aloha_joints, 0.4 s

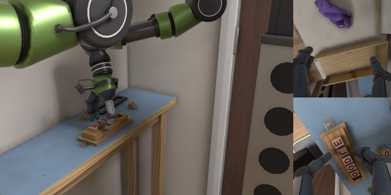R joints -37 10 67 31 -94 54, 388 73 49, 12 4 -99, 93 -36 10, 50, tips 0 -33 145, 12 32 146, -12 37 147. L joints 77 25 73 42 -99 90, 281 728 218, 4 2 -100, 94 -33 3, 126, tips 0 75 145, 12 -74 147, -12 -74 147. Torso joints 809. Base. Camera -194 788 484, 47 -80 -37, -86 -51 0
[1.338, 0.442, 1.275, 0.739, -1.728, 1.567, 1.00, 0.000, 0.075, 0.145, 0.012, -0.074, 0.147, -0.012, -0.074, 0.147, -0.643, 0.181, 1.172, 0.535, -1.635, 0.936, 0.40, 0.000, -0.033, 0.145, 0.012, 0.032, 0.146, -0.012, 0.037, 0.147, 0.809, 0.000, 0.000, 0.000]

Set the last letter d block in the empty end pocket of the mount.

[1.338, 0.442, 1.275, 0.739, -1.728, 1.567, 1.00, 0.000, 0.075, 0.145, 0.012, -0.074, 0.147, -0.012, -0.074, 0.147, -0.643, 0.169, 1.223, 0.536, -1.668, 0.956, 0.39, 0.000, -0.033, 0.145, 0.012, 0.033, 0.147, -0.012, 0.032, 0.147, 0.809, 0.000, 0.000, 0.000]
